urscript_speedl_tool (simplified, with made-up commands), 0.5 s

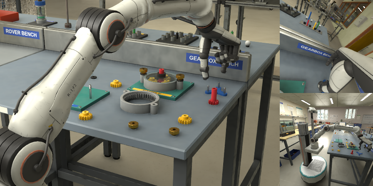R 268 479 1444, 2 100 2, 77 -3 64, 47, tips 21 20 177, 22 113 178, 9 62 106, -15 57 94, -30 55 85. Base. Camera 536, 0 36 93, 100 0 0

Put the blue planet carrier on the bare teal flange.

speedl(in_tool([-0.059, -0.081, -0.058, 0.01, 0.00, -0.02]), a=5)
rq_move(167)
set_thumb([0.000, 0.000, 0.000])
set_index([0.000, 0.000, 0.000])
set_middle([0.000, 0.000, 0.000])
set_ring([0.000, 0.000, 0.000])
set_little([0.000, 0.000, 0.000])
set_base([0.000, 0.000, 0.000])
